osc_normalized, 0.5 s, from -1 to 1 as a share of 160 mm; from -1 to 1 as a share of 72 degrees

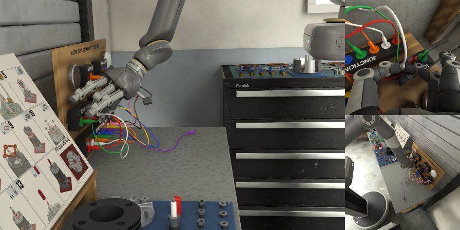R 742 144 145, 56 51 -65, -16 84 52, 3, tips 0 -15 156, 30 100 174, 0 11 158, -30 102 172. Base. Camera 275 1131 411, 22 -94 -24, -97 -22 -3

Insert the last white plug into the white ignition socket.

[-0.049, -0.009, 0.000, 0.000, 0.000, 0.000, 1.00, 0.000, 0.002, 0.006, 0.000, 0.000, 0.000, 0.000, 0.000, 0.000, 0.000, -0.025, 0.011, 0.003, 0.000, 0.000]
